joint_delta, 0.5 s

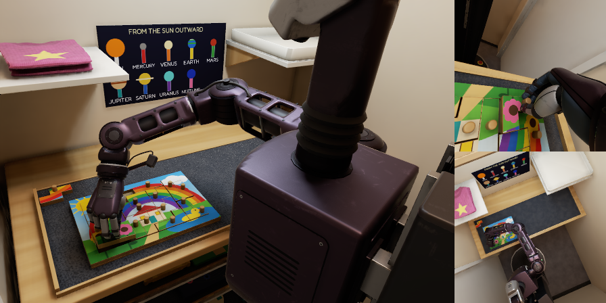R joints 90 15 -108 81 132 -62 -81, 437 62 56, 0 0 -100, -65 76 0, 7, tips 12 29 105, 20 48 106, 5 48 105, -8 35 52, -18 34 47. Torso joints 625. Base. Camera -74 316 572, 56 -67 -49, -74 -67 7

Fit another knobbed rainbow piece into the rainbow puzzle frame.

R500471487468495477524493t500504499i500498500m500499500r500500500l500500500 B500500500
